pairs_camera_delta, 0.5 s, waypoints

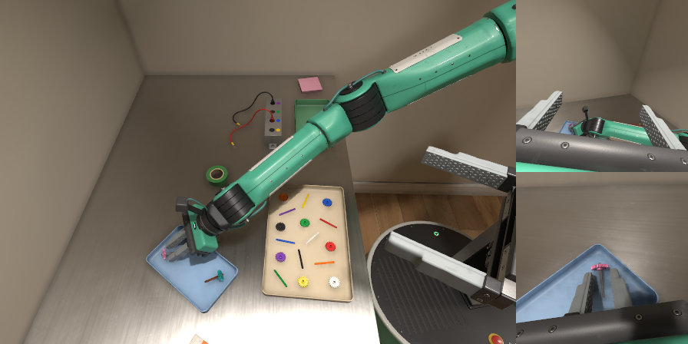R -207 191 735, -74 58 34, -32 -75 58, 24. L 161 26 301, -83 -38 41, 55 -68 49, 110. Camera 713, -4 -60 -80

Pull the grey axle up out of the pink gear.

R: position x=+1 y=-1 z=-1 | L: position x=+0 y=+0 z=+0 rotation rx=-0.1 ry=+0.0 rz=+0.0
